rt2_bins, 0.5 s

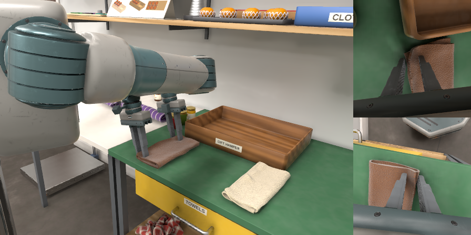R 387 192 18, 9 -23 -97, -35 90 -25, 25. L 577 260 18, 10 -23 -97, 36 -90 25, 31. Base. Camera 40 -682 529, 46 81 -36, 87 -48 3

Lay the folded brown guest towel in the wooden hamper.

0 131 123 129 119 125 128 232 130 123 129 120 124 128 229 128 128 128
